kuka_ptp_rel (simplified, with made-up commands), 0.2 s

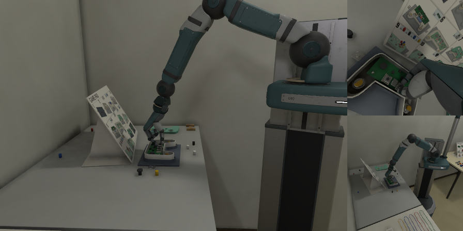R joints 80 56 97 11 -10, 164 -520 826, -16 32 -94, 30 -89 -35, 2, tips 15 34 124, 16 59 125, 7 45 63. Torso joints 717. Base. Camera 969 50 1178, -83 -51 -23, -52 85 -1

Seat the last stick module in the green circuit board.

GRIP(5.6)
SET_thumb({thumb_x 0.0, thumb_y -2.4, thumb_z 0.2})
SET_index({index_x 0.0, index_y 2.1, index_z 0.0})
